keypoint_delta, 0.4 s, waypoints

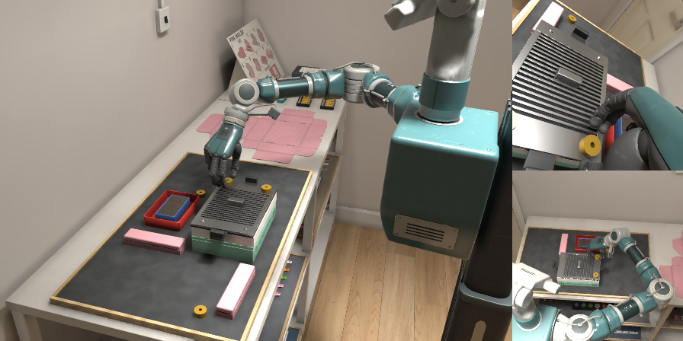R -63 627 1112, 1 100 0, -51 1 -86, 40, tips 15 19 124, 24 74 125, 6 74 125, -10 40 66, -21 39 59. Base. Camera 743, 1 48 88, 100 -2 0

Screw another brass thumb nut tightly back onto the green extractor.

R500503500449500497550499508t500505500i500495500m500495500r500500500l500500500 B500500500
